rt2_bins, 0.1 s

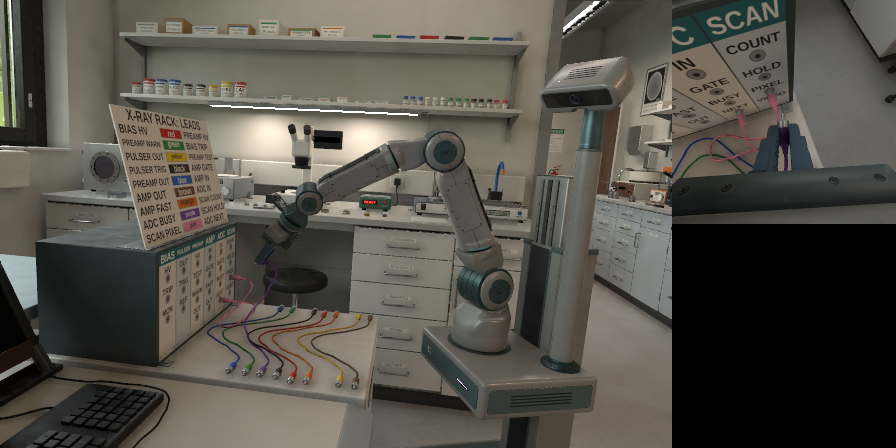R 639 -168 147, 50 -34 -80, -57 -82 0, 11. Base. Camera 711 1079 439, -21 -97 -15, -98 21 6

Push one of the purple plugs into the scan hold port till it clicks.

0 137 125 128 128 127 142 255 128 128 128
